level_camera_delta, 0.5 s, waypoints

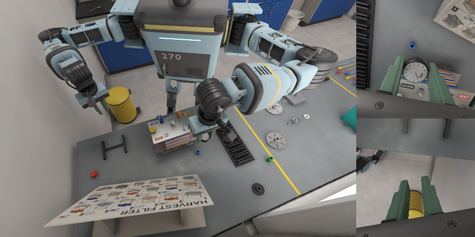R -360 564 451, 0 100 0, -77 0 -64, 19. L 76 511 275, 0 100 -1, -94 0 -35, 34. Base. Camera 726, -3 82 57, 100 4 0

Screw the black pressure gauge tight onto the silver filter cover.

R500501500 L435523577500436501466 B500500500
